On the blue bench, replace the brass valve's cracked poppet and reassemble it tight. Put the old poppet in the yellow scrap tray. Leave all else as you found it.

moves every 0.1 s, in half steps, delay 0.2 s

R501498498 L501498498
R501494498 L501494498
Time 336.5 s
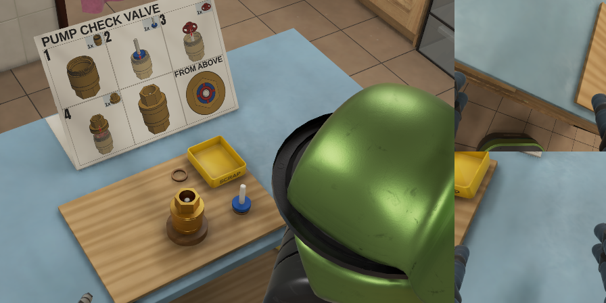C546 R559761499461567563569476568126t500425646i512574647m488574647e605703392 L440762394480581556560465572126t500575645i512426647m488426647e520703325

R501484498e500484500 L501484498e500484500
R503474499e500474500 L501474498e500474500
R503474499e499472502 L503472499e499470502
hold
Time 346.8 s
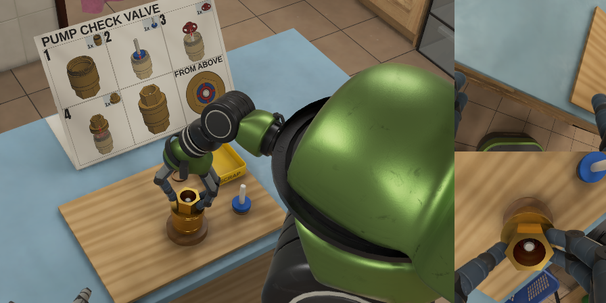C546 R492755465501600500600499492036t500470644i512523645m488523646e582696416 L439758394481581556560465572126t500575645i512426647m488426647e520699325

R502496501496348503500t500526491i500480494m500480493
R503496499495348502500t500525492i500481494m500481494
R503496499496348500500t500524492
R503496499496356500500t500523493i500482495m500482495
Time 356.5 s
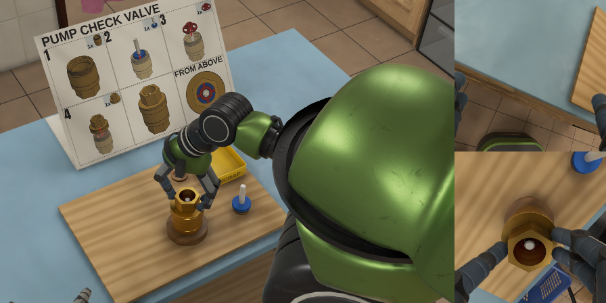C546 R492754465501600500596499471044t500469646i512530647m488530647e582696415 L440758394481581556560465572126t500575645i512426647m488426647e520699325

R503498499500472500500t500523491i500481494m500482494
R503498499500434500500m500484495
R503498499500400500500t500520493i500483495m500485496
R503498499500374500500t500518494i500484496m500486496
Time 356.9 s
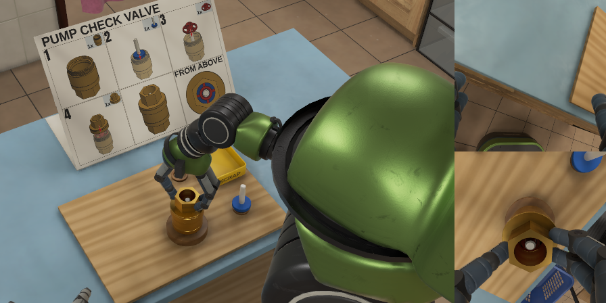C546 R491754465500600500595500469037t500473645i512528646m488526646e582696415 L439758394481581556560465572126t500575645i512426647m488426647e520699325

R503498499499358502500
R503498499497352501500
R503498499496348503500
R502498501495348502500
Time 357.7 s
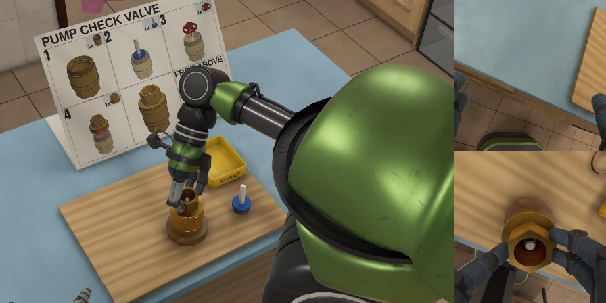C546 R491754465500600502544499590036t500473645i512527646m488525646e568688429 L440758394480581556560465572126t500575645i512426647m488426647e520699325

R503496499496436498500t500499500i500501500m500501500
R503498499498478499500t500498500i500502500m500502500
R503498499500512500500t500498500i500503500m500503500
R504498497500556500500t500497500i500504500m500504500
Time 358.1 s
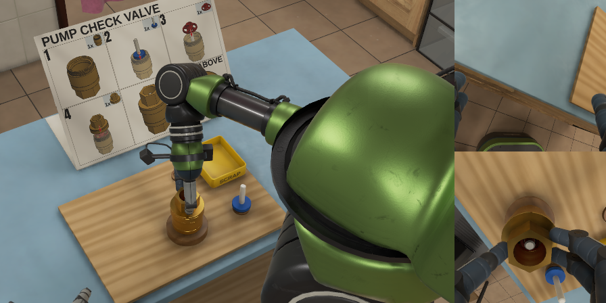C546 R491754465500600500483500599040t500471645i512528647m488527646e559682434 L439758394481581556560465572126t500575645i512426647m488426647e520699325

R504498497500594500500t500495500i500505500m500506500
R504498497500622500500m500505500
R504498497499638502500m500504500
R504498497499644502500
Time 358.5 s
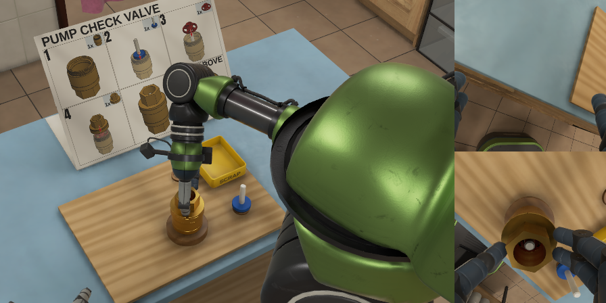C546 R491754465500600501514499599048t500467645i512533647m488531646e562684432 L439758394481581556560465572126t500575645i512426647m488426647e520699325

R502498496501648503500
R502498496501650503500
R502498496501648503500
R499496497503640504500
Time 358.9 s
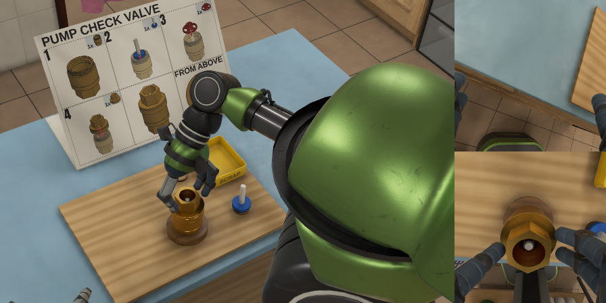C546 R492754465502600501581498559052t500465645i512534646m488534646e573691425 L440758394481581556560465572126t500575645i512426647m488426647e520699325

R499496497503628504500t500503500i500497500m500497500
R498496499503600504500t500505500i500495500m500495500
R498498499503570504500
R500498500503540504500t500505500i500495500m500495500
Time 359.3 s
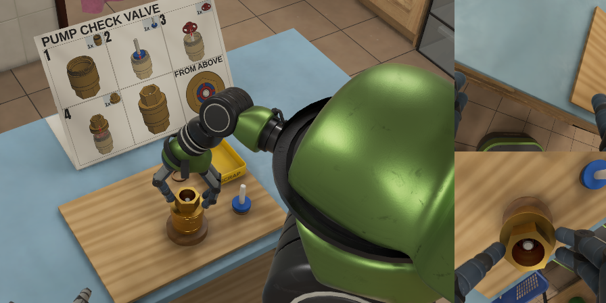C546 R492754465502600500599498487050t500466645i512533647m488533646e581695417 L440758394481581556560465572126t500575645i512426647m488426647e520699325

Rt500504500i500495500m500495500
R501498498502496501500t500505499i500496499
R503500499500474500500t500517494i500486496m500488496
R503500499500438500500t500528488i500477492m500479493
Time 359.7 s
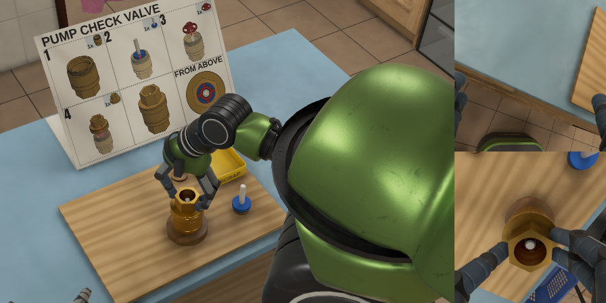C546 R491754465500600500594500465040t500471645i512529647m488528646e582696415 L439758394481581556560465572126t500575645i512426647m488426647e520699325

R503498499498404499500t500527489
R504498497500376500500i500477493
R503498499499360502500t500525490
R503498499499352502500t500525491i500478493
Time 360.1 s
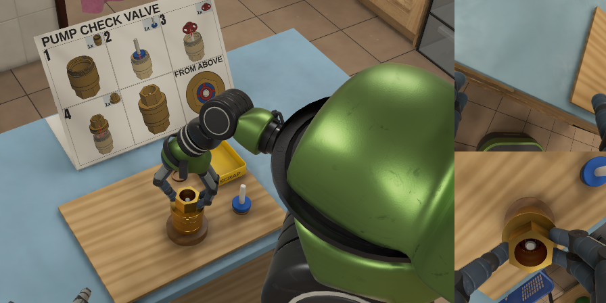C546 R491754465501600500600499498036t500474644i512527646m488525646e581696417 L439758394481581556560465572126t500575645i512426647m488426647e520699325

R503498499496348503500t500524492i500479494m500482495
R503496499496348500500
R503496499496348500500t500523492
R503496499496354500500i500480494m500483495
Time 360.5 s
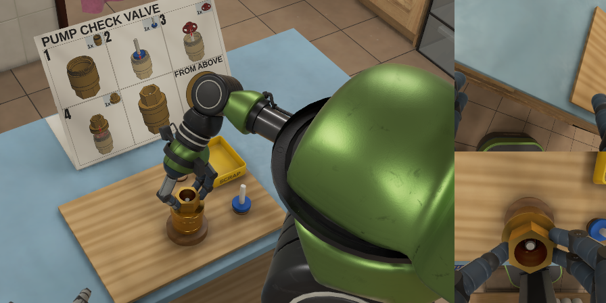C546 R491754465501600502578498563036t500473644i512527646m488525646e574692424 L439758394481581556560465572126t500575645i512426647m488426647e520699325

R503496499496364500500t500520494i500483496m500486496
R503496499496396498500t500508498i500493499m500494499
R503496499496432498500t500499500i500501500m500501500
R503498499498464499500t500498500i500502500m500502500
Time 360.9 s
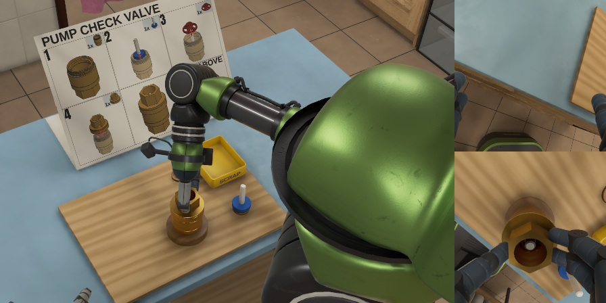C546 R491754465499600501501499600036t500473644i512527646m488525646e563685432 L439758394481581556560465572126t500575645i512426647m488426647e520699325

R503498499498482499500t500498500i500503500m500503500
Rt500497500i500504500m500504500
Rt500495500i500505500m500506500
Rt500495501m500506500
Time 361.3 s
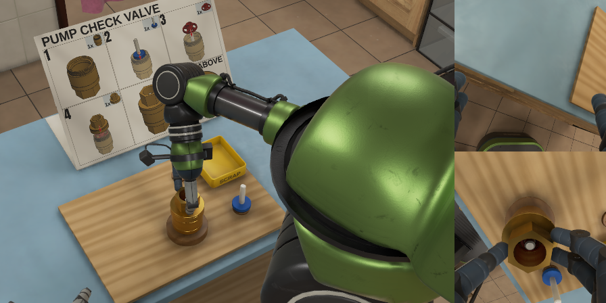C546 R491754465500600500479500598042t500470644i512530646m488528646e558681434 L439758394481581556560465572126t500575645i512426647m488426647e520699325

Rt500497501
R503498499
R503498499500512500500
R503498499500526500500
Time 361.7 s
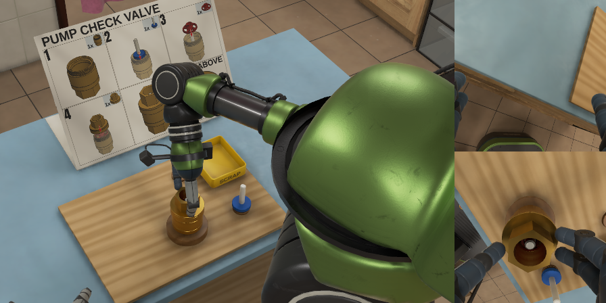C546 R491754465500600500478500598052t500465645i512534646m488534646e557681434 L440758394481581556560465572126t500575645i512426647m488426647e520699325

R503500499502558501500
R503500499502592501500
R504498497502620501500
R504498497499638502500
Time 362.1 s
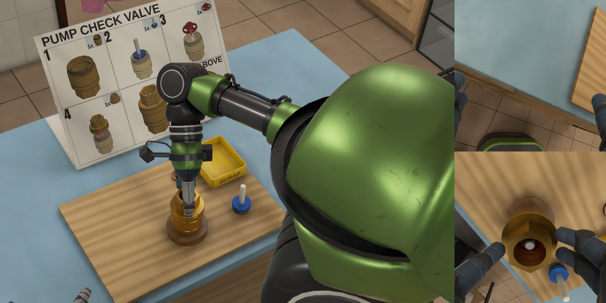C546 R491754465500600500497500600052t500465645i512534646m488534646e559682433 L439758394481581556560465572126t500575645i512426647m488426647e520699325

R504498497499644502500
R502498496499648502500
R502498496501648503500
R502498496501648503500
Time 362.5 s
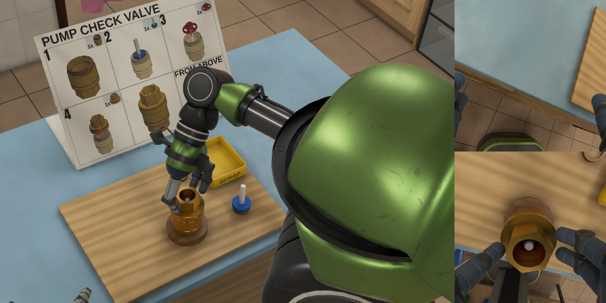C546 R491754465501600501565499576052t500465645i512534646m488534646e570689428 L440758394481581556560465572126t500575645i512426647m488426647e520699325

R502496496503642504500
R499496497503632504500t500502500i500498500m500498500
R496496498504604504500t500505500i500495500m500496500
R498496499503572504500t500501500
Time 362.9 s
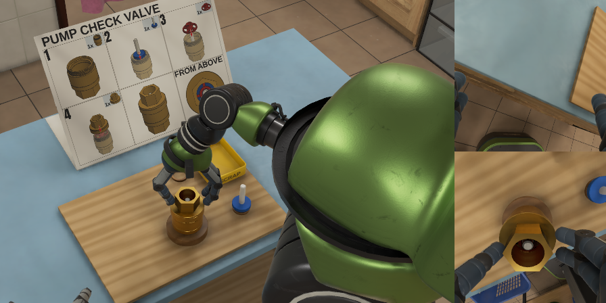C546 R492754465502600500600498505052t500465645i512534646m488534646e580695419 L440758394481581556560465572126t500575645i512426647m488426647e520699325

R500498500503542504500t500499500i500495500m500496500
Ri500495500m500496500
R501500498502498501500m500496500
R501500498500478500500t500502500i500499500m500500501
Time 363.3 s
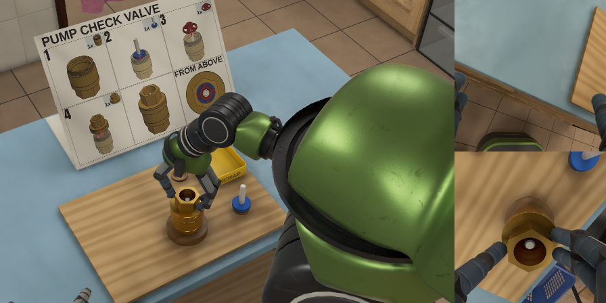C546 R491754465500600500594500466046t500466645i512529647m488530646e582696415 L440758394481581556560465572126t500575645i512426647m488426647e520699325

R503500499500442500500t500513498i500491498m500493499
R503498499498406499500t500525492i500482494m500484495
R502498501500378500500t500531487i500475491m500477492
R503498499497362501500t500528489i500479493m500482494
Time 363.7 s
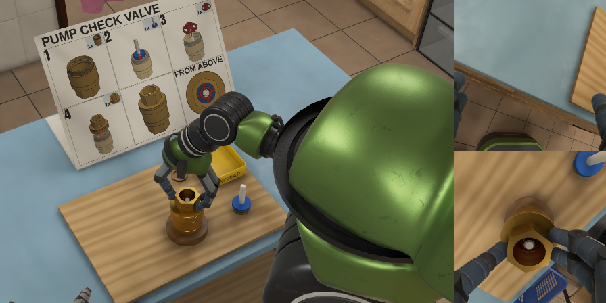C546 R492754465501600501598499482038t500470645i512526646m488525646e582696415 L440758394481581556560465572126t500575645i512426647m488426647e520699325

R503496499498352504500i500478494m500480494
R503496499496350503500t500525491i500479494m500481494
R503496499496348503500t500524492i500480494m500482494
R503496499496348500500t500523492i500481494
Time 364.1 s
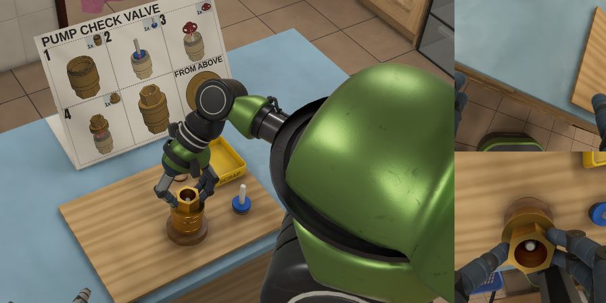C546 R491754465501600501590498544035t500473644i512525646m488524646e577693422 L439758394481581556560465572126t500575645i512426647m488426647e520699325

R503496499496354500500t500521493i500482495m500484495
R503496499496362498500t500519494i500484495m500486496
R504496497496392498500t500509498i500493498m500493498
R504496497496428498500t500499500i500501500m500501500
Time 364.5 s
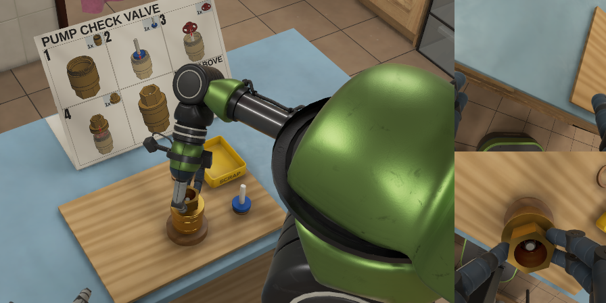C546 R491754465499600502519498598035t500472644i512525646m488524646e566687430 L439758394480581556560465572126t500575645i512426647m488426647e520699325

R505496498496472498500t500499500i500502500m500502500
R505496498498506499500t500498500i500503500m500503500
R504498500500548500500t500497500i500503500m500504500
R504498500500586500500t500495500i500508500m500507500
